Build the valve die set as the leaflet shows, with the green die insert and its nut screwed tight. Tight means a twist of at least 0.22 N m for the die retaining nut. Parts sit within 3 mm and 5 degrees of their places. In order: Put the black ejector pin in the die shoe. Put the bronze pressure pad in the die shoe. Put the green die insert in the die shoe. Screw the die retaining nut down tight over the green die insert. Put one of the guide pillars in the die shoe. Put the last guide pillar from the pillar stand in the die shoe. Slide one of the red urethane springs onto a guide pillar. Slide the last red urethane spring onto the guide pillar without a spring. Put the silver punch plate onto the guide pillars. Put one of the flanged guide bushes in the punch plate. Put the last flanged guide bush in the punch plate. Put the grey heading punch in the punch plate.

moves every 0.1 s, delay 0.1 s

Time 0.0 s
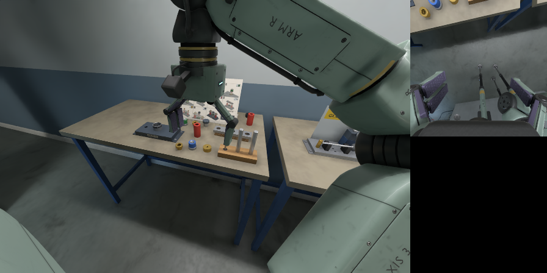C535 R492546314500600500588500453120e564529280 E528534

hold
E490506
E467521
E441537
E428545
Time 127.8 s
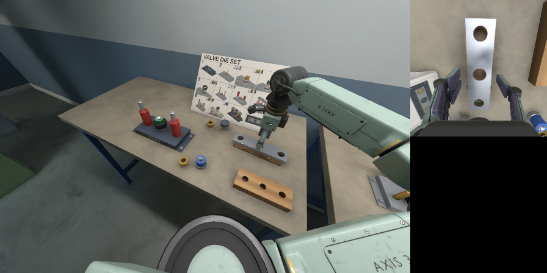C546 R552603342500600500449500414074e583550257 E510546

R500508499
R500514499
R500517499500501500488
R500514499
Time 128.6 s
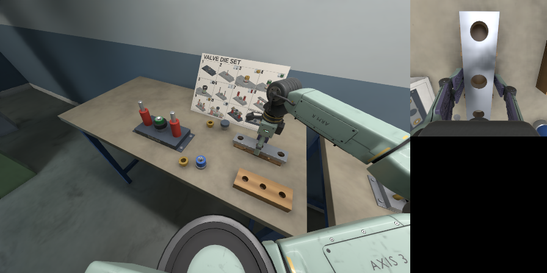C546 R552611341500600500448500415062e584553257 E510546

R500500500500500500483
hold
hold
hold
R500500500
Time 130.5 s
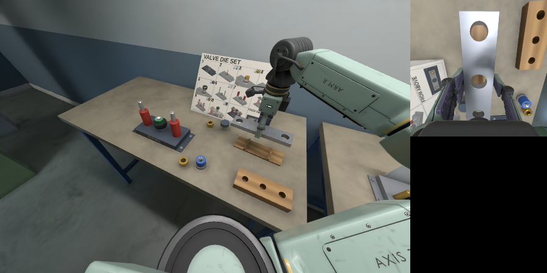C546 R546585343500600500449500414055e579541261 E510546

R451473512500499500500e487495535
R448482512
R446486513
R446489512501498500500e482500539
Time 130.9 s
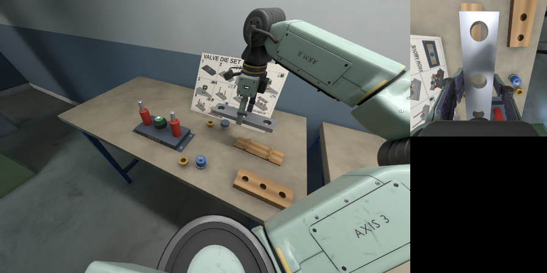C546 R526575348500600499450499413055e572537274 E510546

R446490512e480503540
R445491513e475497537
R447491513500499500500e472497536
R446490512e470502539
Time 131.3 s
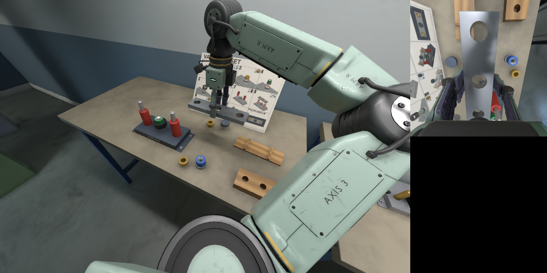C546 R503572353500600500451500413055e563535290 E510546

R446490513
R446490513501499501500
R446490512501498501500
R447491512
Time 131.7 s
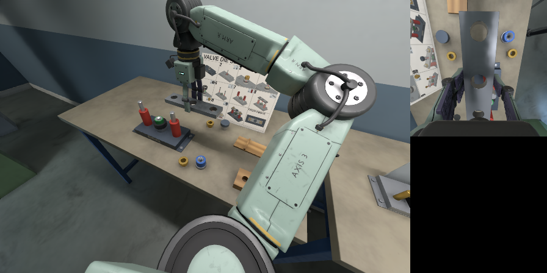C546 R480570359500600499452500412055e548535305 E510546

R446492513e456506530
R446495512501499500500e455511530
R449499512e456507523
R458504509e465503514
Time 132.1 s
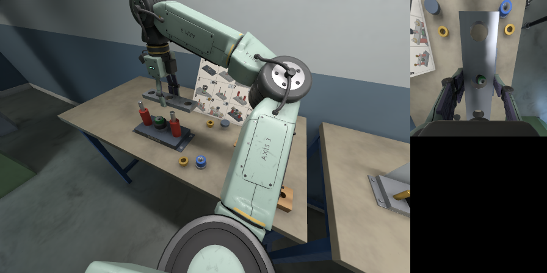C546 R458568364500600499454500411055e530536318 E510546

R469507507501499501500e475504510
R484509504e489504505
R494507502e497503502
R500503500e501502500
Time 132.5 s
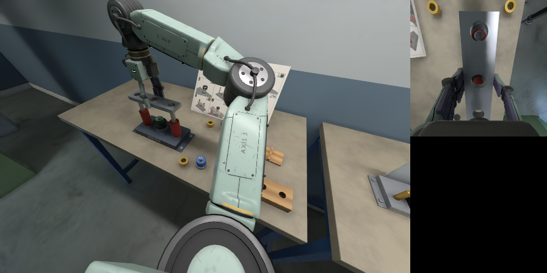C546 R444573367500600500455500411055e519538323 E510546

Re501500500
hold
hold
hold
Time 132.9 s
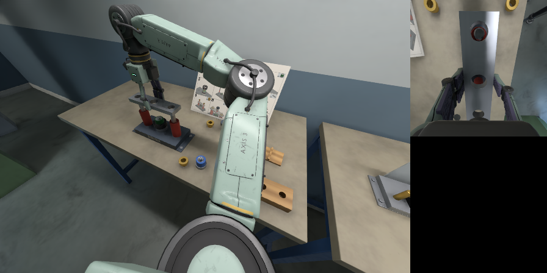C546 R444575367500600500455500411055e519539323 E510546

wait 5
R500499498
R500503498
R500507499
R500510500
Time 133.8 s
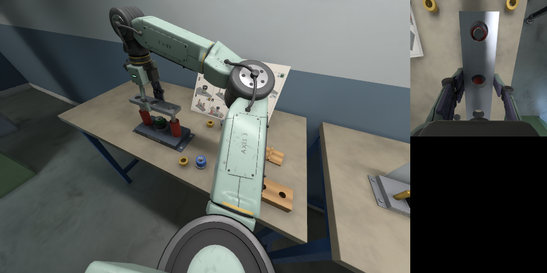C546 R444576367500600500455500411055e520539323 E510546

R500514499
R501516499
R501512499
R500506500
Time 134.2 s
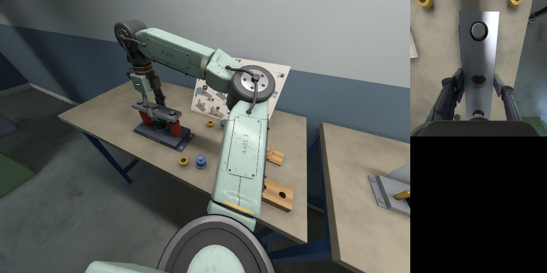C546 R444583367500600500455500411055e521543324 E510546

R500500499
hold
hold
hold
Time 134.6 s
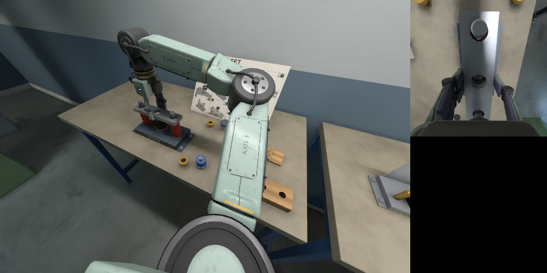C546 R444586367500600500455500411055e522544325 E510546

hold
R500495499501500500500
hold
hold
hold
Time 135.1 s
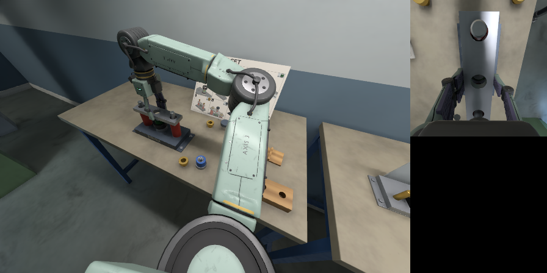C546 R444586367500600501455501411055e522544325 E510546

R499496500
R498496500
R499497500
R500497500
R500498499
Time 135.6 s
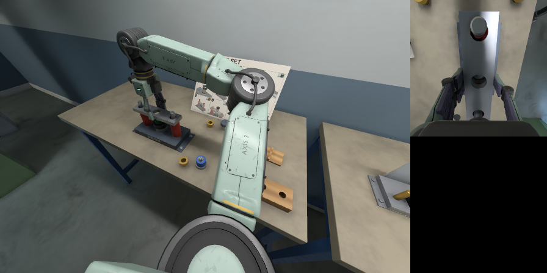C546 R444587367500600501455501411055e522544325 E510546

R500498499
hold
hold
R500500500500499501518
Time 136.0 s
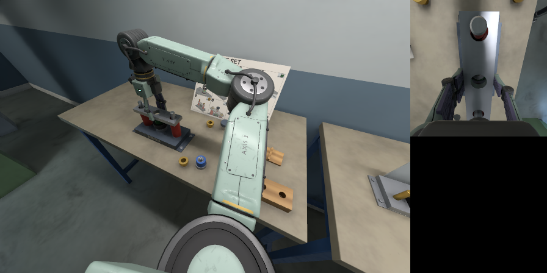C546 R444587367500600501455501411055e522544325 E510546

R500499500
R501500500500500500500
hold
hold
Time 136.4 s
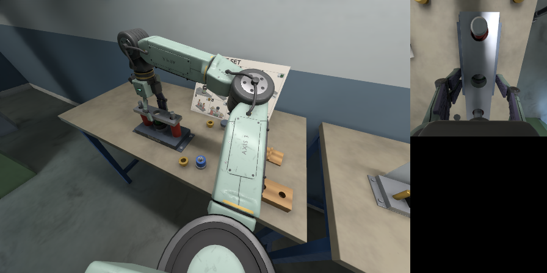C546 R444587367500600501455500410074e522544325 E510546

hold
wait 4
R499501500
hold
hold
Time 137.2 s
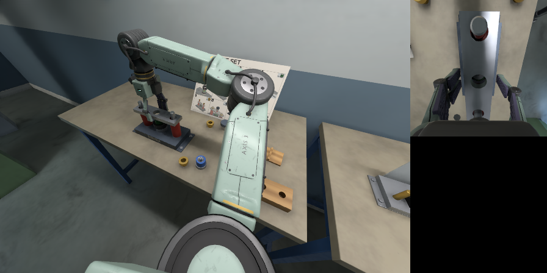C546 R443587367500600501455500410074e522544325 E510546

hold
R500496500
R500492500
R500485500
R500479499500499500482
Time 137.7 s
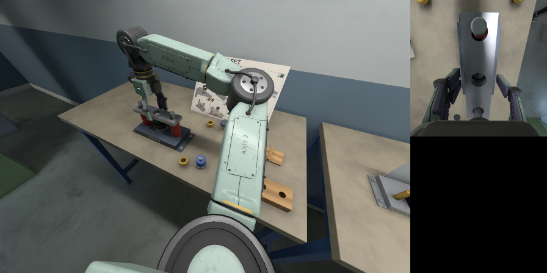C546 R443585367500600501455500411074e521544325 E510546

R501470496500495500500
R502467491500490500500
R503474485500487500500
R504485480500485500500
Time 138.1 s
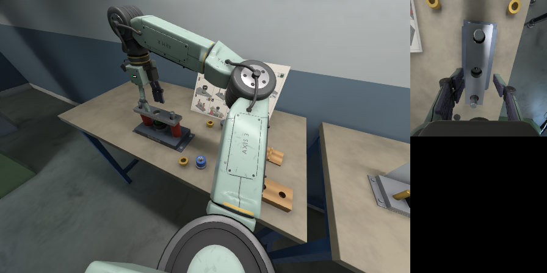C546 R444573365499600501464500407057e520539323 E510546

R505496474500484500500
R505503469500482500500
R507508468499481499500
R509510468499480499500
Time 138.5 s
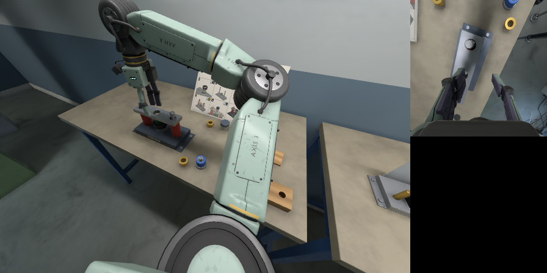C546 R446572354499600501488501401056e525538321 E510546

R512510468499480500500
R515509470499481500500
R518510472499481500500
R520510474499481500500
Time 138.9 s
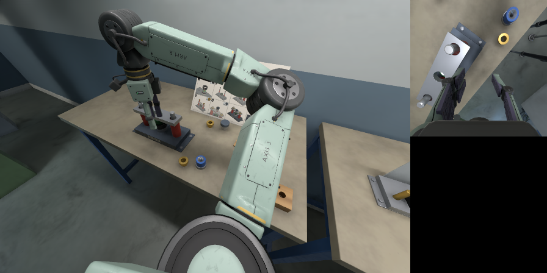C546 R451576341499600501516501401056e534542319 E510546

R523510476499480500500
R525510478499480499500e527507487
R527511480499481499500e528501481
R527512481499481499500e528505482
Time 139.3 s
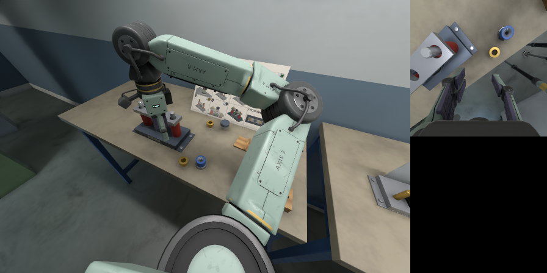C546 R461580331499600501543501410056e544547316 E510546

R525516485500481500500e527506481
R521521488500481500500e524509484
R517527490499481499500e520512488
R511530493499482499500e515509490
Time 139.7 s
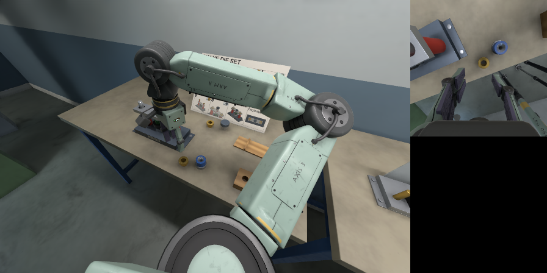C546 R471588325499600501566501425056e556549308 E510546

R507532496499485500500e511509493
R504530498500489500500
R502524499500494500500
R501517499500497500500
